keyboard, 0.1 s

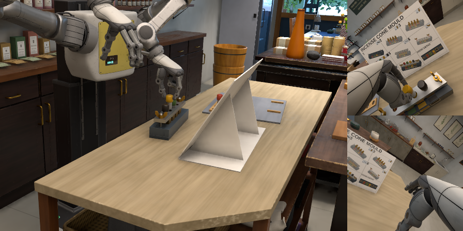R -134 193 1083, 0 100 0, 82 0 -58, 104, tips 9 -10 133, 25 112 135, 6 113 135, -11 113 131. L 2 369 1368, 0 100 1, -96 0 29, 10, tips 16 -32 134, 17 -69 135, 7 -48 68, -11 -46 60. Base. Camera 1337, 1 31 95, 100 -4 0

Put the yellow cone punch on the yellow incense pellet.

L> f2 x10
